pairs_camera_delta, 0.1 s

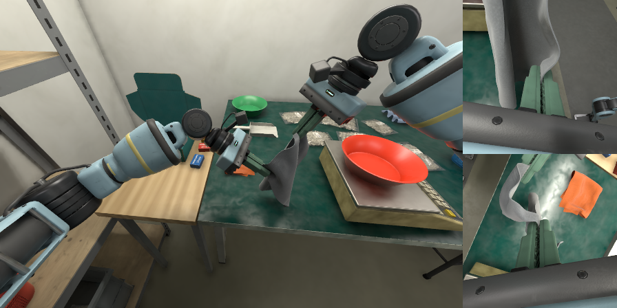R 165 -52 405, -38 64 67, -53 -74 41, 3. L 88 44 442, 82 54 15, -33 69 -65, 2. Base. Head 5 42. Camera 516, 0 -74 -67

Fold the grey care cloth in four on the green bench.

R: position x=-2 y=-4 z=+4 rotation rx=-2.0 ry=+5.8 rz=+2.5 grip=-3 | L: position x=-18 y=-17 z=-3 rotation rx=+4.0 ry=-5.9 rz=+2.8 grip=+3 | base forward=+0 left=+0 turn_left=+0.0
